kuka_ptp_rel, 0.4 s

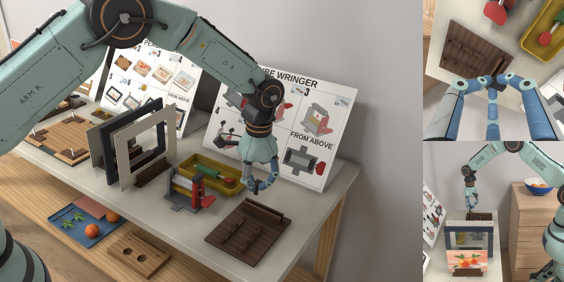R joints 13 41 81 2 50 -28, 556 -136 104, 0 -1 -100, 97 24 -1, 12, tips 0 -11 144, 13 8 145, -14 7 145. Torso joints 281. Base. Camera -18 -660 697, 55 66 -52, 77 -64 0

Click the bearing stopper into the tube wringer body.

PTP_REL {A1 -6.28, A2 -9.81, A3 12.84, A4 -0.60, A5 -3.94, A6 6.60}
GRIP(19.0)
